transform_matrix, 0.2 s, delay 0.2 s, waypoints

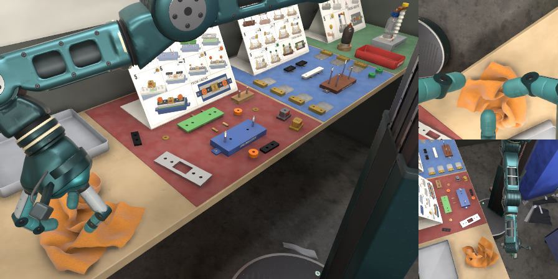R 492 361 207, 3 2 -100, 99 -14 3, 44, tips 0 -38 144, 23 13 137, -23 13 137. Base. Camera 197 678 656, 17 -79 -59, -97 -23 3
matrix: 0.142 0.989 0.034 0.492 0.990 -0.143 0.017 0.361 0.022 0.031 -0.999 0.207; gripper: 0.044; thumb: 0.000 -0.038 0.144; index: 0.023 0.013 0.137; middle: -0.023 0.013 0.137
base: 0.000 0.000 0.000

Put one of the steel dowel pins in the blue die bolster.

matrix: 0.317 0.946 0.071 0.533 0.947 -0.319 0.019 0.320 0.041 0.061 -0.997 0.187; gripper: 0.024; thumb: 0.000 -0.024 0.137; index: 0.016 0.009 0.137; middle: -0.016 0.009 0.137
